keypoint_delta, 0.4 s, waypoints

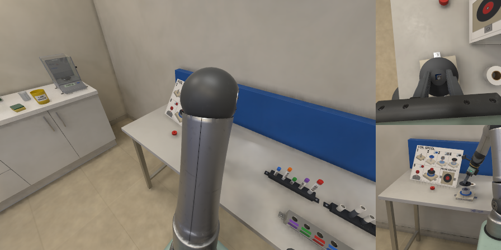R 72 545 554, -30 91 28, 69 1 73, 30. Base. Camera 668, 0 61 79, 100 0 0

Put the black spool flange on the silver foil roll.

R505509496508500507494500493 B500500500
